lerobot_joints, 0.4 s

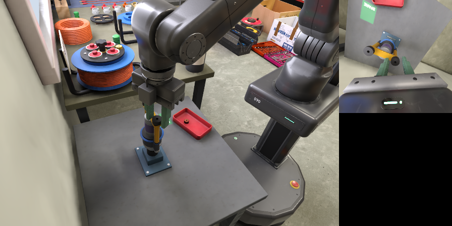R joints 5 44 76 0 60 160, 606 -112 907, 1 0 -100, -26 96 0, 36. Torso joints 429. Base. Camera 818 179 1265, -47 -55 -69, -78 62 4
{"j1.pos": 4.9, "j2.pos": 44.0, "j3.pos": 75.6, "j4.pos": 0.1, "j5.pos": 59.9, "j6.pos": 159.8, "grip.pos": 33, "t1.pos": 428.7, "forward.pos": 0.0, "left.pos": 0.0, "turn_left.pos": 0.0}

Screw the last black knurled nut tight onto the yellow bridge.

{"j1.pos": 4.8, "j2.pos": 44.2, "j3.pos": 75.6, "j4.pos": -0.3, "j5.pos": 60.1, "j6.pos": 110.6, "grip.pos": 33, "t1.pos": 428.7, "forward.pos": 0.1, "left.pos": 0.0, "turn_left.pos": 0.0}
